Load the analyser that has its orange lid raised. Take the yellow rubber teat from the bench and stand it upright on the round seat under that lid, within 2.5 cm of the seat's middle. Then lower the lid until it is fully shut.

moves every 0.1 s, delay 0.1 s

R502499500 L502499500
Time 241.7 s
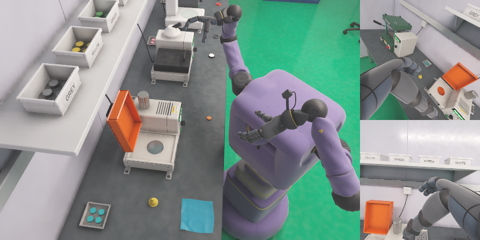C550 R519671522444566449417459538083t517489604i526592607m507592607e571714579 L561679393448556565559468574082t517511604i526408607m507408607e632697337

R502496500 L502496500
R503491501e500492501 L503490501e496497502
R503483502e500485503 L503483502e494492503
R503477502500500501500e501477503 L503477502500500501500e495486505
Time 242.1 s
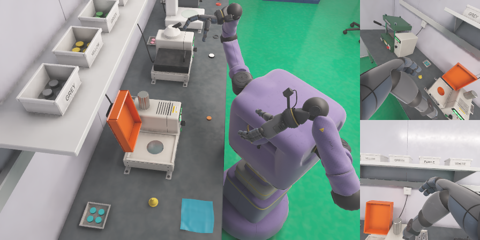C550 R519668522444566449417459538083t517489604i526592607m507592607e571712579 L561676393448556565559468574082t517511604i526408607m507408607e631696337

R503472501e502473502 L503472501e496482506
R502475499e502474502 L502475500e497483506
R501478499e501477502 L501479499e498484504
R501480500e500479502 L501480499e499485504
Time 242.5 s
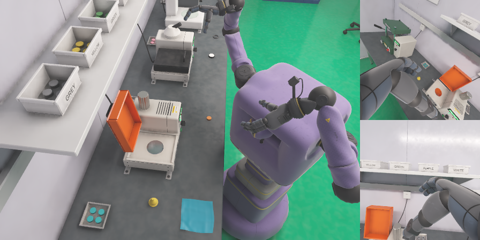C550 R519657522444566449417459538083t517489604i526592607m507592607e572699580 L561665393448556565559468574082t517511604i526408607m507408607e629687340

R502481500e500480502 L501481500e499485504
R502481500e500480502 L501481500e499485503
R501479500e500478502 L502480500e498484504
R501478499e500477502 L501478500e498484504
